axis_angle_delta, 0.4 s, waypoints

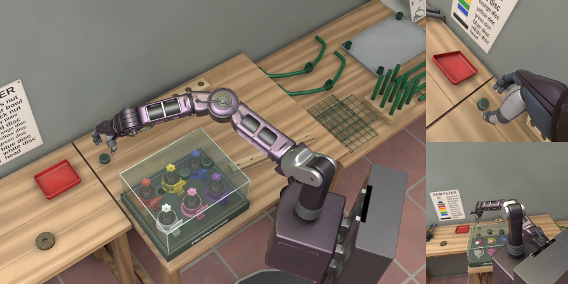R 693 -144 114, 4 12 -99, 95 -32 0, 48, tips 13 9 104, 20 69 106, 5 70 105, -8 34 55, -18 33 50. Base. Camera 83 731 1511, 17 -58 -80, -94 -33 3

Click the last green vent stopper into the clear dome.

position: 2.3 -1.9 -4.5; rotation: 0.54 0.63 0.56 0.2; thumb: 0.0 0.0 0.0; index: 0.0 0.1 0.0; middle: 0.0 0.0 0.0; ring: 0.0 0.0 0.0; little: 0.1 0.0 -0.1
base: 0.0 0.0 0.0
